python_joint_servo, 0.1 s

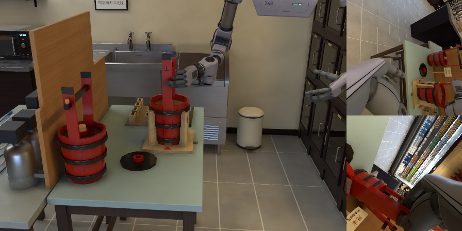R joints -27 14 102 -83 -35 13, 381 -435 331, 34 -93 -13, 93 36 -11, 3, tips 15 35 124, 21 54 126, 5 54 125, -12 43 56, -28 40 51. L joints -28 40 128 90 -60 55, 278 163 362, -30 -95 -8, -72 17 67, 96, tips 15 12 123, 26 -105 124, 5 -106 125, -16 -106 122, -40 -102 103. Torso joints 784. Base. Camera 1855 131 795, -87 -32 -37, -35 94 0
right.servo_j([-0.477, 0.250, 1.775, -1.441, -0.610, 0.231])
right.gripper.move(0.003)
right.move_thumb(0.015, 0.035, 0.124)
right.move_index(0.021, 0.054, 0.126)
right.move_middle(0.005, 0.054, 0.125)
right.move_ring(-0.012, 0.043, 0.056)
right.move_little(-0.028, 0.040, 0.051)
left.servo_j([-0.487, 0.697, 2.233, 1.567, -1.048, 0.960])
left.gripper.move(0.096)
left.move_thumb(0.015, 0.012, 0.123)
left.move_index(0.026, -0.105, 0.124)
left.move_middle(0.005, -0.106, 0.125)
left.move_ring(-0.016, -0.106, 0.122)
left.move_little(-0.040, -0.102, 0.103)
torso.move(0.784)
base.move(0.000, 0.000, 0.000)

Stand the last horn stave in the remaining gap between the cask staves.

right.servo_j([-0.475, 0.253, 1.743, -1.484, -0.607, 0.287])
right.gripper.move(0.000)
right.move_thumb(0.021, 0.071, 0.105)
right.move_index(0.019, 0.029, 0.113)
right.move_middle(0.005, 0.036, 0.115)
